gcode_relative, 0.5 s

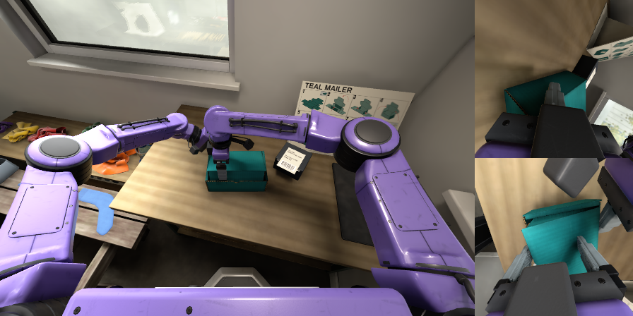R 494 50 117, 0 0 -100, 100 0 0, 90. L 606 60 73, -1 -77 -64, 1 -64 77, 0. Base. Head 0 52. Camera 125 0 635, 62 0 -79, 0 -100 0

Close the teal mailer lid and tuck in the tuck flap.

T1 G91 G1 X-1.3 Y-0.8 Z-13.8 A-0.1 B3.4 C-0.1 S94.0
